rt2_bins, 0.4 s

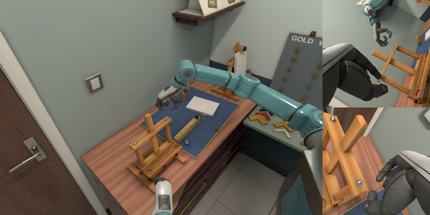R 644 -337 1097, -12 10 -99, 99 7 -12, 12, tips 18 27 107, 18 66 107, 6 44 74. L 599 42 1078, 42 -53 -73, -8 78 -62, 6, tips 15 -32 124, 16 -61 125, 6 -43 74. Base. Camera 479 342 1696, 22 -74 -64, -97 -24 -6

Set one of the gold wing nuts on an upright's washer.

0 128 128 128 128 128 128 220 128 128 128 128 128 128 128 128 128 128 128 128 128 128 128 239 128 128 128 128 128 128 128 128 128 129 123 125
